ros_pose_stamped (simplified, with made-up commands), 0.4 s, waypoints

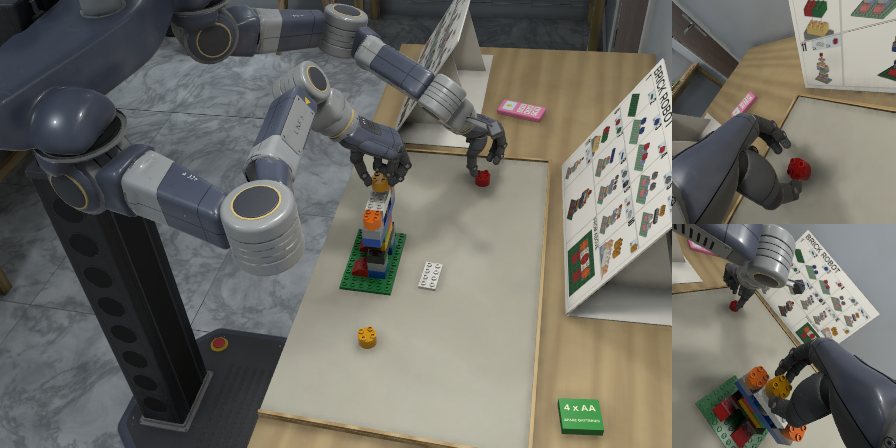R 433 55 200, 0 0 -100, 93 37 0, 24, tips 16 27 124, 24 66 125, 6 66 125, -10 43 56, -22 42 51. L 593 304 56, 0 0 -100, -56 -83 0, 44, tips 15 -17 124, 24 -76 125, 6 -76 125, -10 -40 66, -21 -39 60. Base. Camera 667 -897 976, -24 71 -67, 97 24 -9
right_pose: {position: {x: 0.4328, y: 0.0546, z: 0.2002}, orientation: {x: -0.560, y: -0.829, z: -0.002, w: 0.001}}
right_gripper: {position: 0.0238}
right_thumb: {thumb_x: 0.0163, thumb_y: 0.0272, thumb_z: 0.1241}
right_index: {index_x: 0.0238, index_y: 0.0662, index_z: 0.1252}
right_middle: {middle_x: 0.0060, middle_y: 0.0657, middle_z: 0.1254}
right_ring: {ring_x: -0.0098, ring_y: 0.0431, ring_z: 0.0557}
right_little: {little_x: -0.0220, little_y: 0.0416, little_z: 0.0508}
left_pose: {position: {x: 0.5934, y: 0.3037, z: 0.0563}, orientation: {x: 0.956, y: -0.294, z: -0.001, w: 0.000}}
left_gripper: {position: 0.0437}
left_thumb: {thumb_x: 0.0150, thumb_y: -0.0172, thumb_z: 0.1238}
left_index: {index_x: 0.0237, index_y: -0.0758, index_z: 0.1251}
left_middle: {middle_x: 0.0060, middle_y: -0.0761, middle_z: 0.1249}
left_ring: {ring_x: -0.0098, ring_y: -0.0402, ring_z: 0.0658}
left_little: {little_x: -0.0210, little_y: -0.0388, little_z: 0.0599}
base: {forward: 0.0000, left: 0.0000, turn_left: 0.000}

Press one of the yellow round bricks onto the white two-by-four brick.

right_pose: {position: {x: 0.4325, y: 0.0525, z: 0.2001}, orientation: {x: -0.560, y: -0.828, z: -0.002, w: 0.001}}
right_gripper: {position: 0.0084}
right_thumb: {thumb_x: 0.0184, thumb_y: 0.0515, thumb_z: 0.1161}
right_index: {index_x: 0.0220, index_y: 0.0544, index_z: 0.1218}
right_middle: {middle_x: 0.0058, middle_y: 0.0529, middle_z: 0.1204}
right_ring: {ring_x: -0.0099, ring_y: 0.0434, ring_z: 0.0556}
right_little: {little_x: -0.0217, little_y: 0.0416, little_z: 0.0508}
left_pose: {position: {x: 0.5938, y: 0.3021, z: 0.0564}, orientation: {x: 0.956, y: -0.294, z: -0.001, w: 0.000}}
left_thumb: {thumb_x: 0.0151, thumb_y: -0.0167, thumb_z: 0.1231}
left_index: {index_x: 0.0237, index_y: -0.0766, index_z: 0.1250}
left_middle: {middle_x: 0.0059, middle_y: -0.0759, middle_z: 0.1246}
left_ring: {ring_x: -0.0098, ring_y: -0.0403, ring_z: 0.0658}
left_little: {little_x: -0.0207, little_y: -0.0396, little_z: 0.0594}
